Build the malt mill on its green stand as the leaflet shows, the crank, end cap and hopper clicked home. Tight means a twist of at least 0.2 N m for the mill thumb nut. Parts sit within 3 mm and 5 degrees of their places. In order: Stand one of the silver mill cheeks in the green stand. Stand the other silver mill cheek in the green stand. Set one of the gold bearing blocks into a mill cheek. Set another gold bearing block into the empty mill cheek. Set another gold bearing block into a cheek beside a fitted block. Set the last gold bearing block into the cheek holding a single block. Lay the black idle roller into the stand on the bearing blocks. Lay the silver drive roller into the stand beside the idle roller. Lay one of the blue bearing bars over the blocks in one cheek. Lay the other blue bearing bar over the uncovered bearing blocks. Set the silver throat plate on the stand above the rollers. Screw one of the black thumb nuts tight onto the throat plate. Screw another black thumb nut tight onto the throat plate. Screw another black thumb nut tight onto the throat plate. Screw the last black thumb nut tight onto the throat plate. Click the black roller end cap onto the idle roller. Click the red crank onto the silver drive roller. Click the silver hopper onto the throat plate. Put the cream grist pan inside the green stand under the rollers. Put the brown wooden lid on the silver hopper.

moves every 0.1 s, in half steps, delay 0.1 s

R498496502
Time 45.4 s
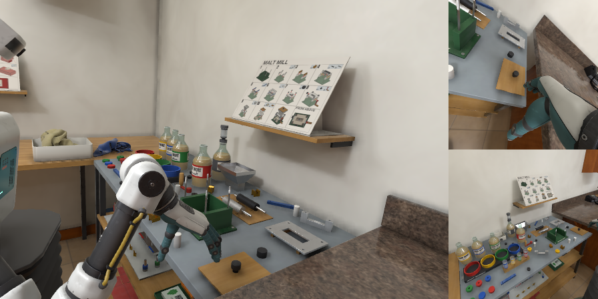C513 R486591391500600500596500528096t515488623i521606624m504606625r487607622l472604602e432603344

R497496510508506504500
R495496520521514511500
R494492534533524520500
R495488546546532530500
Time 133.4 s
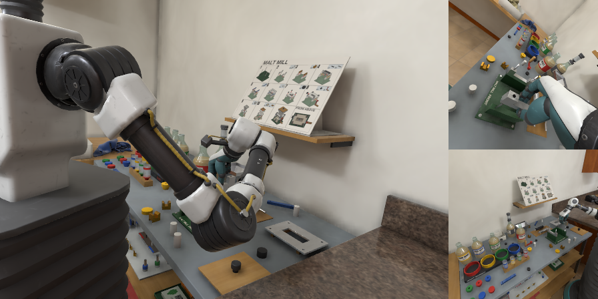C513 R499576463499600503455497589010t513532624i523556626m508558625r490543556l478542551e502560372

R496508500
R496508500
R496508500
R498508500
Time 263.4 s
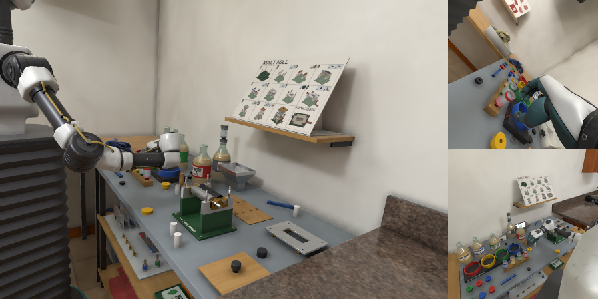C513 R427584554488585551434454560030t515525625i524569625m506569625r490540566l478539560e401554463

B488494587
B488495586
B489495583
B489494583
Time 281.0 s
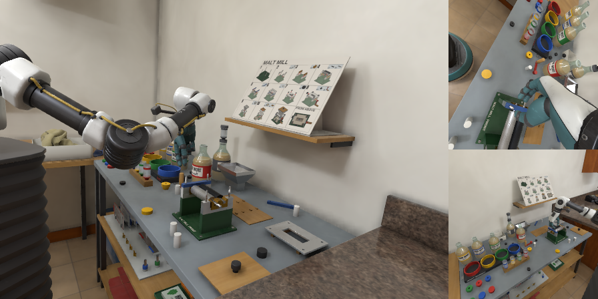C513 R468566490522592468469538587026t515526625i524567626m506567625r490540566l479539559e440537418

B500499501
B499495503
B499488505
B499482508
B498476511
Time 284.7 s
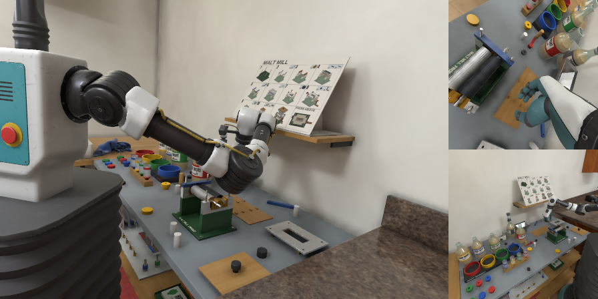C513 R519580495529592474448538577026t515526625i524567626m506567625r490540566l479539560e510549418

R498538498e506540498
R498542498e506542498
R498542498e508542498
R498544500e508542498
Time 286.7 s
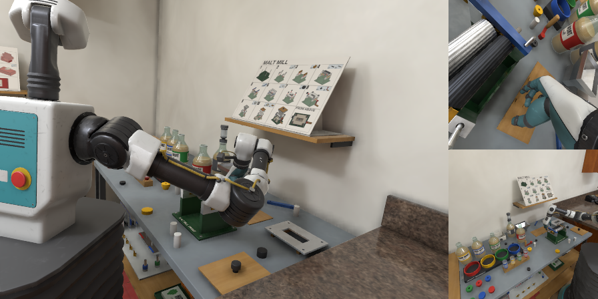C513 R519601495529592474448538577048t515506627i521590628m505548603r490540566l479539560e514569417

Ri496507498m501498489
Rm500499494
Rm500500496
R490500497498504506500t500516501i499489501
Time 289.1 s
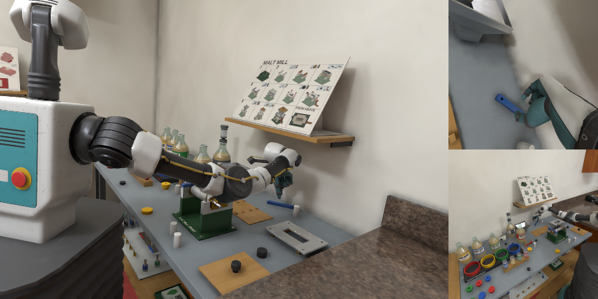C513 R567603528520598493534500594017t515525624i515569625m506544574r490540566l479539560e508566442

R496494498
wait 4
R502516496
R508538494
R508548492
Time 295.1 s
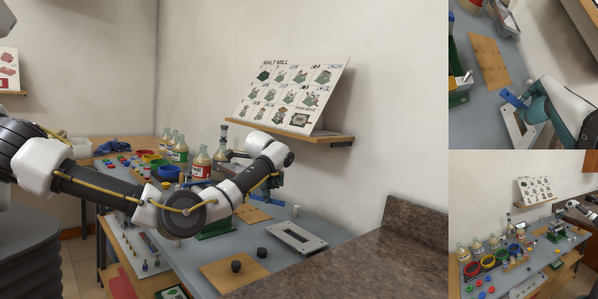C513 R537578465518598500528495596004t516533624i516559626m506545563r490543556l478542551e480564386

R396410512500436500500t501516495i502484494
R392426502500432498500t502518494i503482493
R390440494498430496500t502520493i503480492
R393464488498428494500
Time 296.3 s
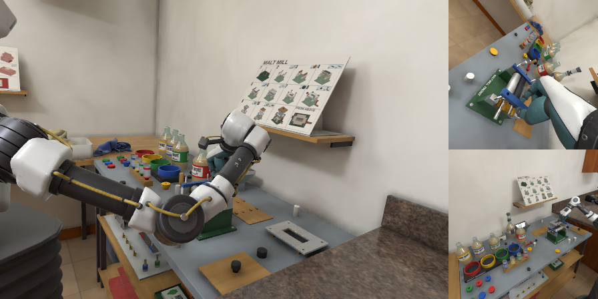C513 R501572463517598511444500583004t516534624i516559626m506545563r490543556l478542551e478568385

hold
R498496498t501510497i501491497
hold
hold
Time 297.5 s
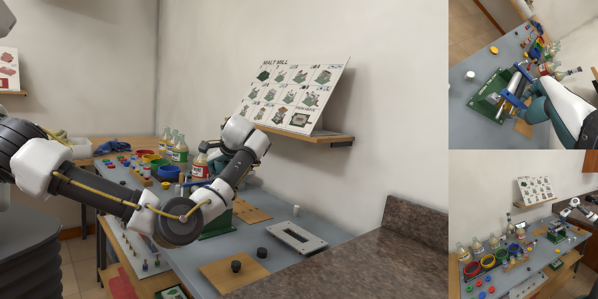C513 R501575463517598512444500583004t516533624i516560625m506545562r490543556l478542551e478569384

R496506498
R496506498
R498508500
R498508500
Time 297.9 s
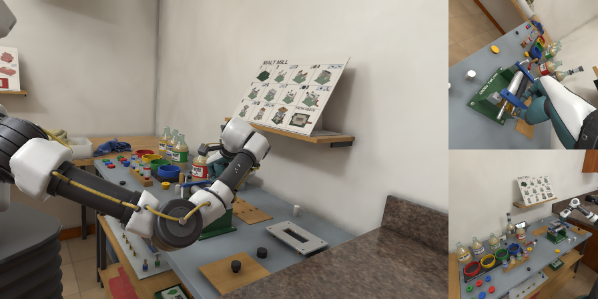C513 R501577463517598512444500583004t516533624i516560625m506545562r490543556l478542551e478570383

R498508500
R496506498
R496506498
R496508498
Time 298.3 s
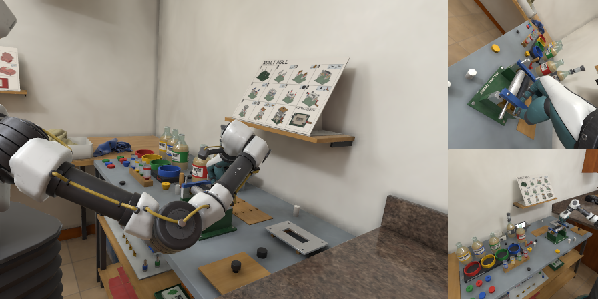C513 R501579463518598512444500583004t516533624i516560625m506545562r490543556l478542551e478571382

R498508498
R498508500
R498508500
R498508500
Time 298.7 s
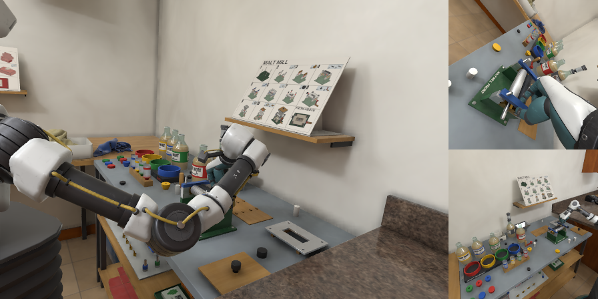C513 R501581463517598512444500583004t516533624i516560626m506545562r490543556l478542551e477571381

R496508498
R496508498
hold
R498500498
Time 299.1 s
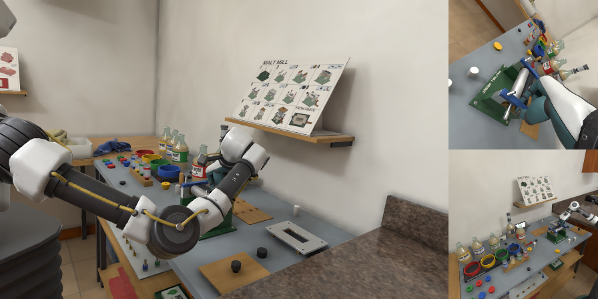C513 R501584463517598512444500583004t516533624i516560626m506545562r490543556l478542551e477572381

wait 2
Rt501507498i501493498
Rt500502499i500498499
Rt500499500i500501500
R498492500t500497500i500503500
R498470500t500495500i500505500
R500444502500502500500t500494500i500506500m500499505r500498504l500500503
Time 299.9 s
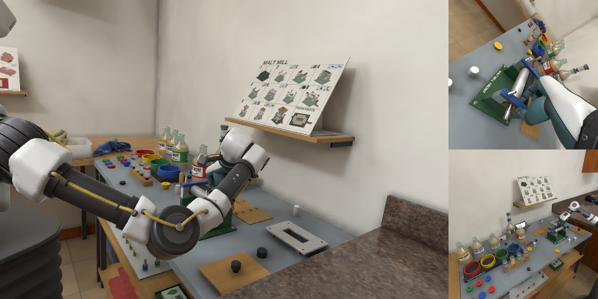C513 R501583463517598512444500583007t515531624i516562626m506545562r490543556l478542551e477572381

R510422507502512504500t500496500m500499504r500499504l500499503
R529420518502526506500i500502500m500499508r500498507l501498506
R558452533503546512500m500500504r500500504l500499503
R583492544501564516500m500500502r500500504
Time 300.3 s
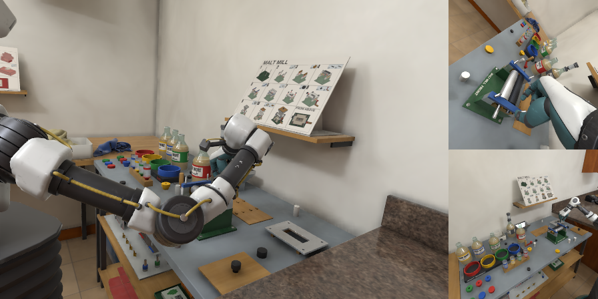C513 R504572465516598511451498587014t515527624i516567626m506544567r490541560l478540554e479567386

R599530547501574518500i499499500m500500502r500500502l500500502
R603548544499578518500m500501503r500500502
R600568537499578516500
R594582531499576514500m500500502r500499501l500500502
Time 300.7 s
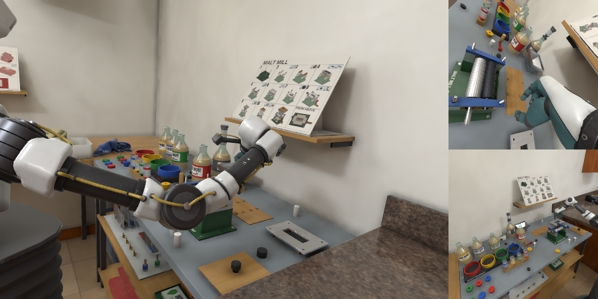C513 R524577474506600505501495600014t515526624i515567626m507544571r490541564l478540558e478564396

R579596522497564510500m500500502r500499501
R559600515496550506500
R532588506496530502500m500500502r500500501l501499501
R512566499498516498500
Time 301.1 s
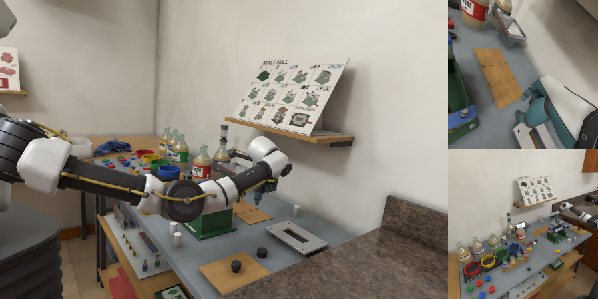C513 R539595478499600501541499591014t515526624i515567626m507544573r490540566l478540559e476564402

R500536496
hold
hold
hold
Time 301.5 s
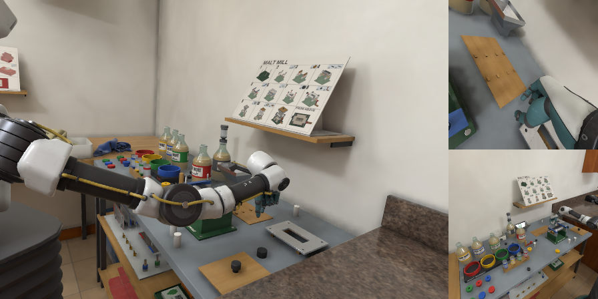C513 R540602478500600501544500590014t515526624i515567626m507544574r490540566l479539560e475566401

hold
B504504495
B511510485
B519517475
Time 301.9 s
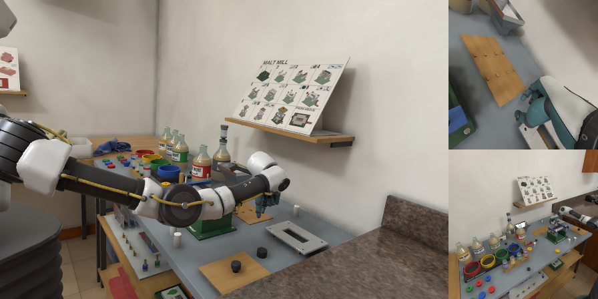C513 R540602477500600501545499589014t515526624i515567626m507544574r490540566l479539560e475566401

B527523466
B534528457
B539532450
B543536445
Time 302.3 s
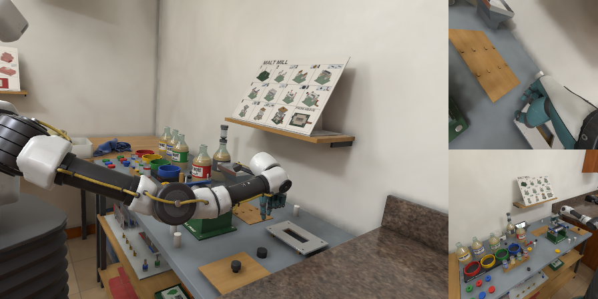C513 R545602473500600500555499584014t515526624i515567626m507544574r490540566l479539560e473567404

B546538441
B547539440
B548539439
B546537441
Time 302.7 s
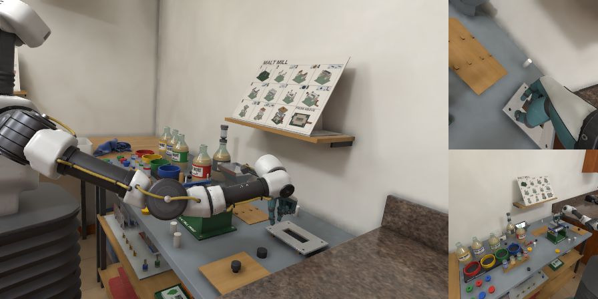C513 R553602463500600500570499571014t515526624i515567626m507544574r490540566l479539560e468566410

B543535445
B538532452
R496496498 B532527459
B525521467
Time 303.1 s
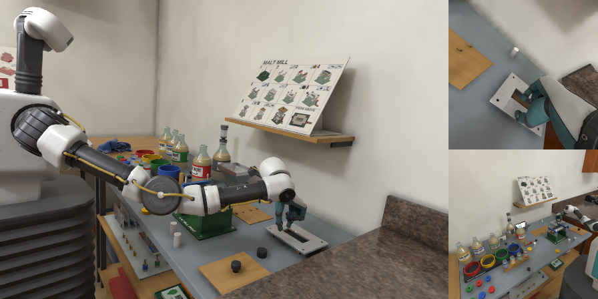C513 R557603454500600500580500560014t515526624i515567626m507544574r490540566l479539560e465566414

B517515477
B509508488
hold
hold
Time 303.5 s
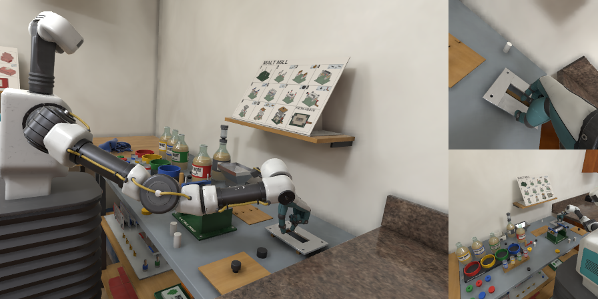C513 R558603452500600500583500556014t515526624i515567626m507544574r490540566l479539560e464567415

hold
hold
hold
hold
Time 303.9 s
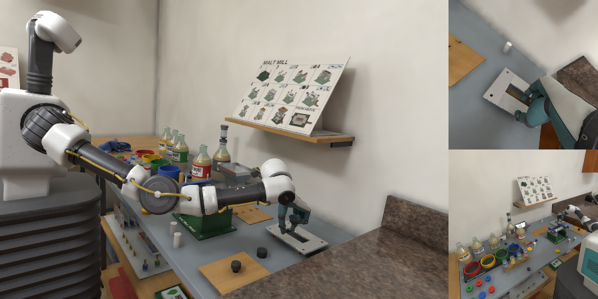C513 R558603451500600500582499557014t515526624i515567626m507544574r490540566l479539560e464567416

hold
hold
R496496500
Rt500496501i500506501m499500504
Rt499485503i500518502m499502520
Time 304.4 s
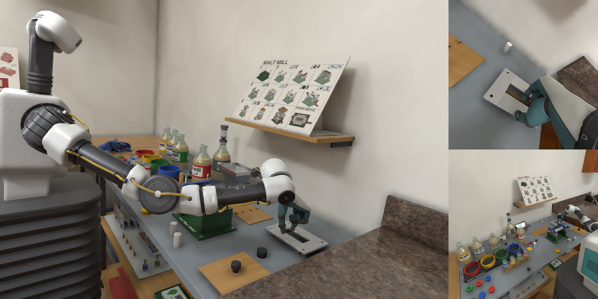C513 R558603451500600500582499557014t515526624i515567626m507544574r490540566l479539560e464566416

Rt499471501i505530501m497528544
Rt500467498i506531498m499552545
Rt501476496i506522496m500558528
Ri505510497m503535507
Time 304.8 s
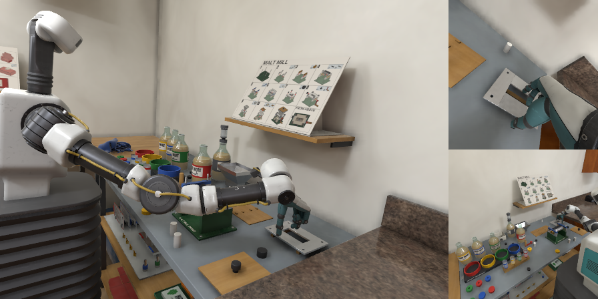C513 R558603452500600500582499557066t514501626i518596627m504566618r490540566l479539560e464567416

Rm502517500
hold
Rm500504500
Rt500510502i501497500m500493500
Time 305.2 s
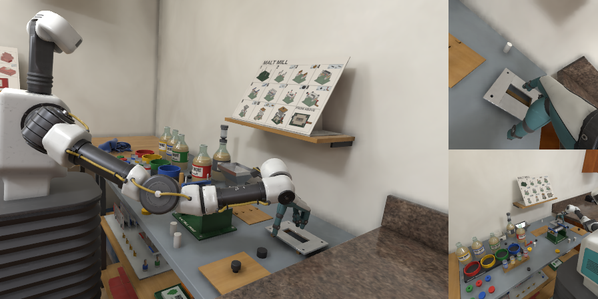C513 R558603452500600500582499557096t515488623i523602626m506605625r490540566l479539560e464567416

R498492498t500517502i501491500m500488500
R498488498t500516501m500488500
R498488498t499511500m500488500
Rt499510500i500494499m500488500
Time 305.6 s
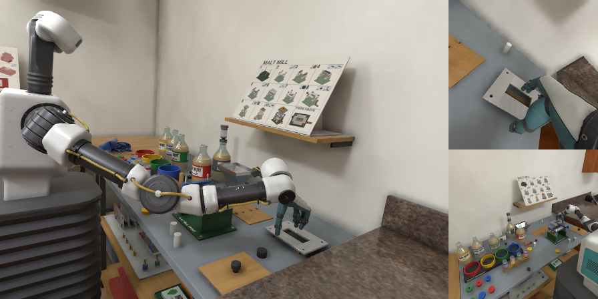C513 R558602451500600500582499557074t516504625i524592626m506594625r490540566l479539560e465566416

Rt500507500i500490500m500488500
Ri500489500m500495500
Rt500502500i500496500m500496500
Rt500499500i500501500m500499500
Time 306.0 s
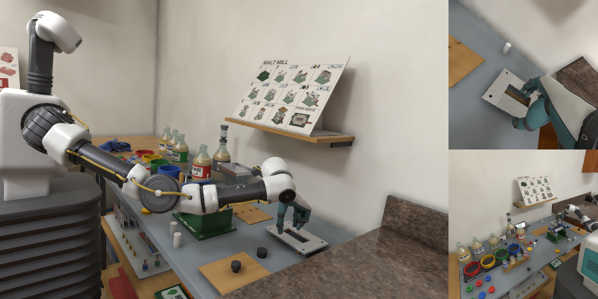C513 R558602451500600500582499557055t515512625i524582626m506582625r490540566l479539560e465566416

Rt500505499i500499499m500496499r500500499l500500499
Rt500501500i500498500m500499500r499500500
Rt500506499i500496499m500496499r500500499
Rt500499500i500499500m500501500r500500501
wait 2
R496514500t500498500
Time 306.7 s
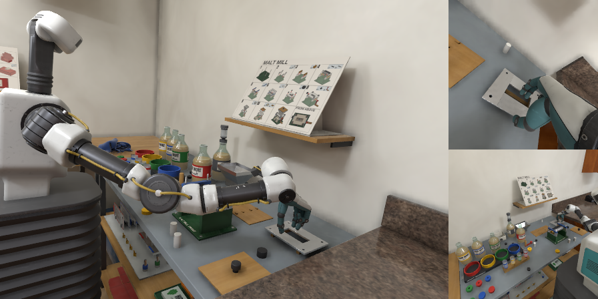C513 R558602451500600500582499557050t515515624i524580625m506580625r490540566l479539559e465566416

R496534502
R496544502
R496536500t500505500i500495500m500496500
R496520500498498500500
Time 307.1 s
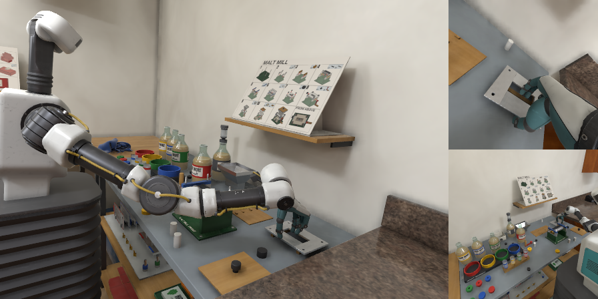C513 R559608452500600500582500557052t515513624i524580625m506580625r490540567l479539559e464568416

R496504500i500495500m500496500
R496496500500500500500t500504500i500495500m500496500
Rt500504500i500495500m500496500
Ri500495500m500496500
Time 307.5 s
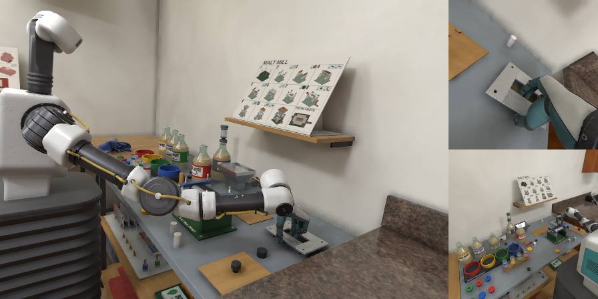C513 R558610451500600500582500557042t515518624i524575625m506575625r490540567l479539559e464568417

Rt500504500i500501500m500496500
Ri499498500m500499500r500500499
Rt501511498i499494499m500496499r500500497l500501498
Rt501518496i499490498m500493498l501500497
Rt501519495i499490497m500491497r500500497l501500497
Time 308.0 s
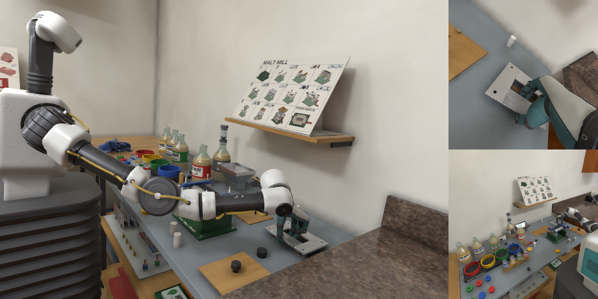C513 R558610451500600500582500557036t515522624i524572625m506572625r490540564l479539557e464568417

Rt501520495i499488497m500490497r500500497l501501498
R496488502r500500497l501500498
R496474502i499489498r500500497l500500498
R498464500r500500497l500500498
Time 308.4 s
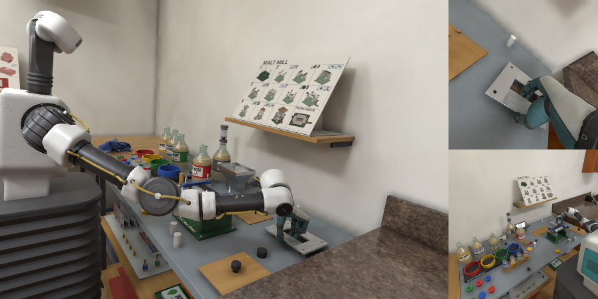C513 R558610451500600500582500557035t515522624i524572625m507572625r490540561l479539555e464568417

R498460500
R496466500m499490497r500501497l500501498
hold
hold
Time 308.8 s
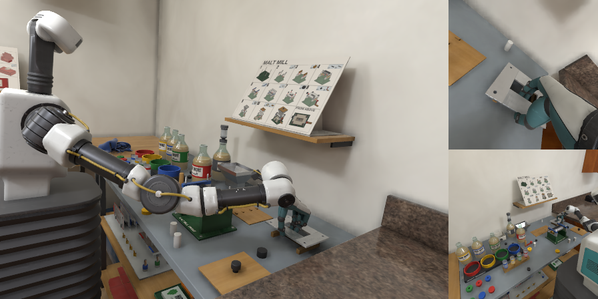C513 R558604451500600500582500557035t515522624i524572625m506572625r490540558l479540553e464567416

R496494500t502519495r499501499l500501499
hold
hold
Rr500501499l500501499
R486480507500496498500
